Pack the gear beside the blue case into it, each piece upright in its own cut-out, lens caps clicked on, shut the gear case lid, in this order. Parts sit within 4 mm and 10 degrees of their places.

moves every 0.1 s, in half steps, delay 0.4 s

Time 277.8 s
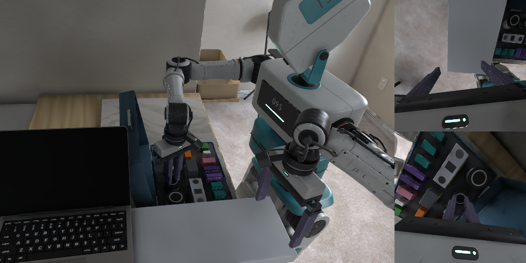C538 R499702436500600500424500435023e497640511 L562656365500600500459500591128e626617339

R537450497499534498540
R542452499499536498540
R544454499500536500540
R546456498500536500540
R548458497499536498540e507454491
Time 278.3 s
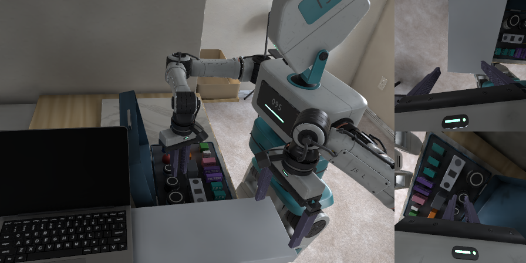C538 R506690435500600499412500452023e497634510 L561655365500600500459500591128e626617339

R546458498499536498540e510446492
R540454498499536498540e511452494
R530448500499536498540e510464492
R511444502500536500524e510462498
R492442503500536500500e514444510
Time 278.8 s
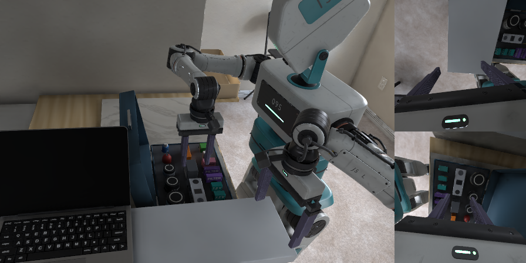C538 R519677435500600498401500485063e499624507 L561655365500600500459500591128e626617339

R474446505499536498500e513448519
R462452506499534498500
R453460505500534500500
R447464507498536501500
R445468507498536501500e510470515
